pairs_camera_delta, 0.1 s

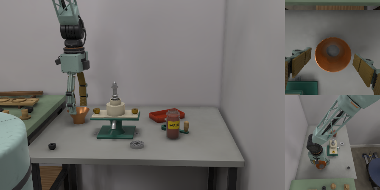R -289 49 1434, 2 96 27, 20 -27 94, 115. Base. Camera 512, -1 -96 -27

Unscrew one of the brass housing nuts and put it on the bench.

position x=+6 y=-36 z=-18 rotation rx=+0.1 ry=+4.3 rz=+1.2 grip=-40 | base forward=+0 left=+0 turn_left=+0.0
